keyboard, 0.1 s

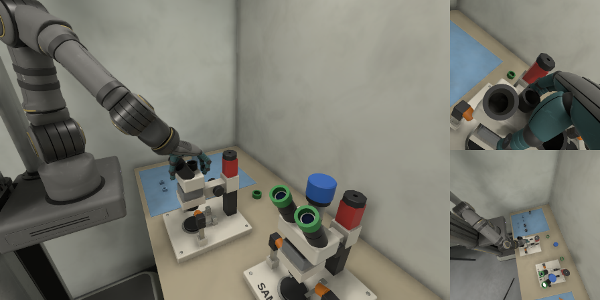R -98 295 476, -8 98 17, 90 0 44, 70, tips 13 -2 104, 18 81 106, 4 80 106. Base. Camera 1284, 0 44 90, 100 1 0

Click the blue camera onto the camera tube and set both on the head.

> d1 r15 s1
